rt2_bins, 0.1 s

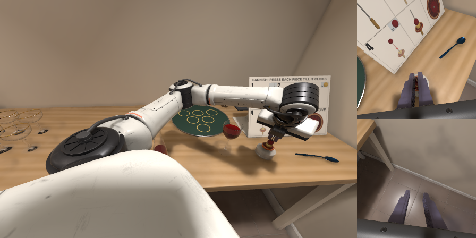R 478 -312 198, 40 -7 -91, -16 -99 0, 34. L 606 219 96, 56 17 -81, 30 -95 1, 8. Base. Head 63 34. Camera 109 78 421, 38 74 -56, 89 -45 0

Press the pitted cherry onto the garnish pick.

0 128 128 128 128 128 128 188 128 128 131 129 127 128 255 128 128 128 128 128
